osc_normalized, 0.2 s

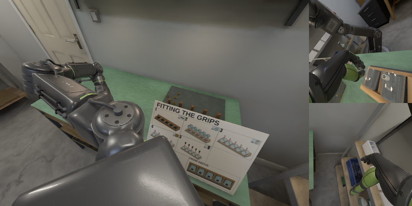R 505 -189 505, 0 0 -100, 100 0 0, 96, tips 15 -12 123, 21 106 124, 4 106 125, -13 107 122, -28 104 102. L -20 584 121, 12 -20 -97, 12 98 -19, 3, tips 15 -37 124, 24 -53 124, 6 -57 125, -10 -43 56, -22 -42 51. Base. Head 66 46. Camera 53 76 615, 28 63 -72, 91 -41 0

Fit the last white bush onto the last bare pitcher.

[0.000, 0.000, 0.000, 0.000, 0.000, 0.000, -1.00, 0.000, 0.000, 0.000, 0.000, 0.000, 0.000, 0.000, 0.000, 0.000, 0.000, 0.000, 0.000, 0.000, 0.000, 0.000, 0.010, -0.017, -0.013, 0.045, 0.040, -0.001, 1.00, 0.000, 0.000, 0.000, 0.000, 0.000, 0.000, 0.000, 0.000, 0.000, 0.000, 0.000, 0.000, 0.000, 0.000, 0.000, 0.000, 0.000, 0.000, 0.000, 0.000]
